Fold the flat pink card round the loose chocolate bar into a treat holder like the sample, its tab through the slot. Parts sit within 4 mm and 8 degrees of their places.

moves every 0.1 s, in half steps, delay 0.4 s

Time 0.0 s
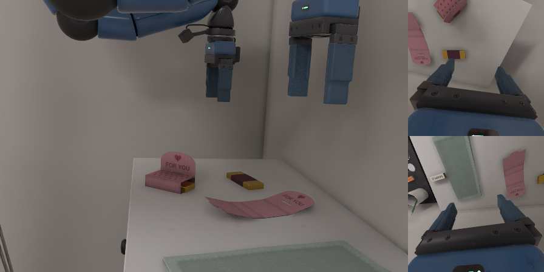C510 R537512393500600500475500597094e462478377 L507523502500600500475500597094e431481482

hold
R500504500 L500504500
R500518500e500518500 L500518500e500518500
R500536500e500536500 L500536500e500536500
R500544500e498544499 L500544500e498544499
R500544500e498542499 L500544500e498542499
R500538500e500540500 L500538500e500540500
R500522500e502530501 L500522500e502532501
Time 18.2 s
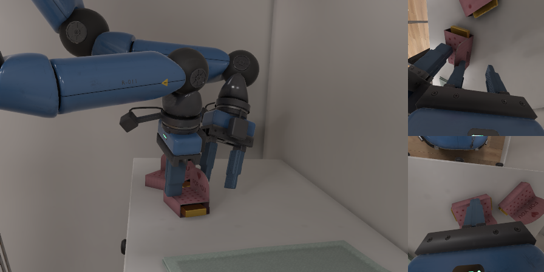C510 R486562437492597525460474588000e426505376 L507558442484592464587530539048e438490467

R498492499500500500540 L511496502
R496478499501500498540 L523484508
R489460495501500498540 L533464515
R481448492500500500540 L537446517
R473438490500498500540 L532438517
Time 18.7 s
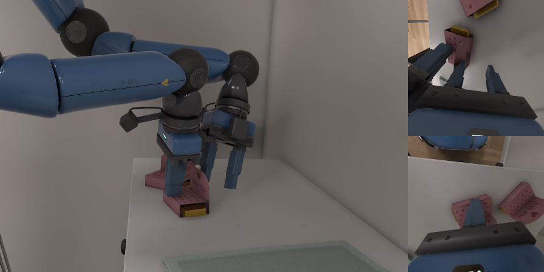C510 R486562437492597525460474588000e426505376 L507558442484592464587531539048e438490467

R470434487500498500540 L527440513
R474444488499500502540 L519450508
R482462491499500502540 L511466505
R491482496500500500531 L505484503
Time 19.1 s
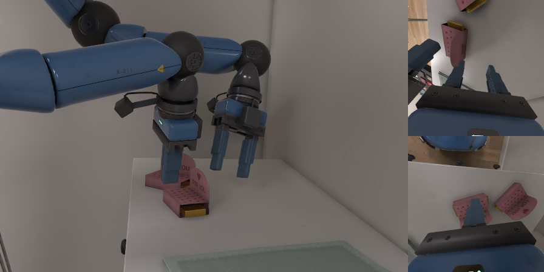C510 R483552436493597525460474588000e423506374 L514549445484592464587531539051e445484468

hold
hold
hold
hold
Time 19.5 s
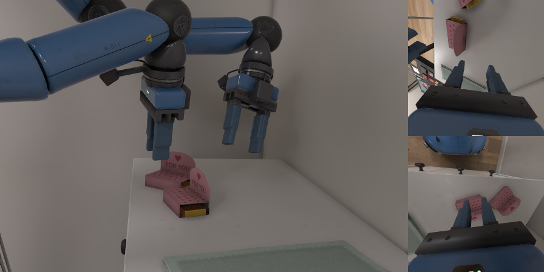C510 R479542433493597525459475588033e421506373 L518540446484592464587531539051e447482469

hold
hold
hold
hold
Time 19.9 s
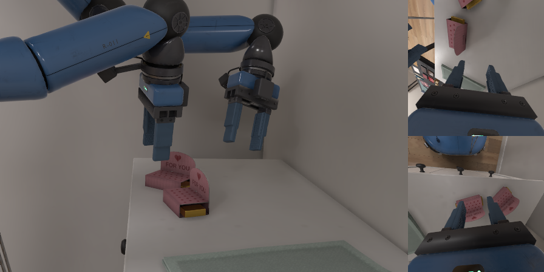C510 R478541433493597525459474588050e421506373 L518540447484592464587531539051e448482469

hold
hold
hold
hold
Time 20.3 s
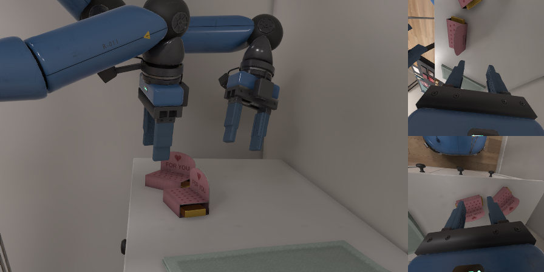C510 R478541433493597525459474588050e421506373 L518540447484592464587531539051e448482469

hold
hold
hold
hold
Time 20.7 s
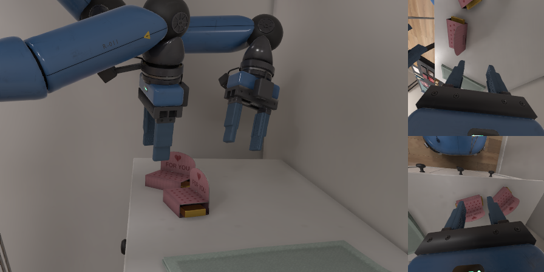C510 R478541433493597525459474588050e421506373 L518540447484592464587531539051e448482469

done
